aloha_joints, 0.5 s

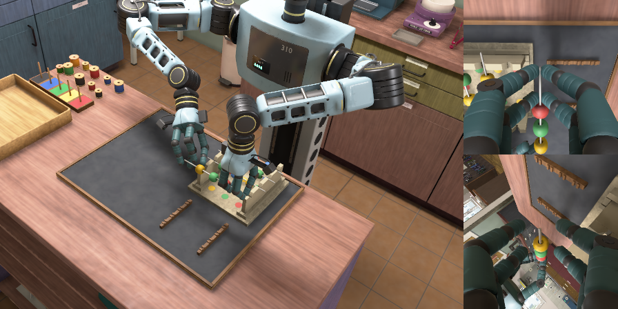R joints 95 43 -101 120 -132 37 85, 510 23 141, 55 62 -56, -71 0 -70, 33, tips 19 -24 131, 19 24 131, -19 24 131, -19 -24 131. L joints 124 31 -124 88 -62 80 46, 515 173 143, 0 5 -100, 100 0 0, 0, tips 19 7 131, 19 -9 131, -19 -8 131, -19 7 131. Torso joints 684. Base. Camera 1174 576 949, -62 -41 -67, -61 79 8
[2.161, 0.544, -2.165, 1.544, -1.091, 1.390, 0.796, 0.00, 0.019, 0.007, 0.131, 0.019, -0.009, 0.131, -0.019, -0.008, 0.131, -0.019, 0.007, 0.131, 1.662, 0.743, -1.754, 2.097, -2.311, 0.649, 1.485, 0.29, 0.019, -0.024, 0.131, 0.019, 0.024, 0.131, -0.019, 0.024, 0.131, -0.019, -0.024, 0.131, 0.684, 0.000, 0.000, 0.000]

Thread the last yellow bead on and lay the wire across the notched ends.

[2.118, 0.535, -2.167, 1.520, -1.039, 1.439, 0.772, 0.00, 0.019, 0.003, 0.130, 0.019, -0.002, 0.129, -0.019, -0.002, 0.128, -0.019, 0.002, 0.129, 1.784, 1.058, -1.811, 2.276, -2.090, 0.586, 1.252, 0.29, 0.019, -0.025, 0.131, 0.019, 0.024, 0.131, -0.019, 0.024, 0.131, -0.019, -0.024, 0.131, 0.685, 0.000, 0.000, 0.000]
